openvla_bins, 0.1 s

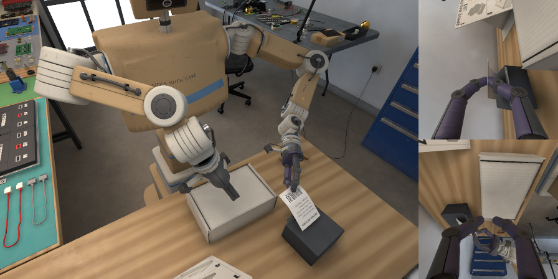R 52 124 607, 38 53 76, -46 -60 65, 15, tips 0 -16 146, 0 15 146. L 241 141 682, -18 79 -59, -10 58 81, 0, tips 0 4 145, 0 -6 146. Base. Camera 717, -3 -72 -69

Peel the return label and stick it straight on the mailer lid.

128 128 128 128 128 128 31 128 128 128 128 128 128 113 122 129 127 130 127 0 128 128 128 128 128 128 128 128 128
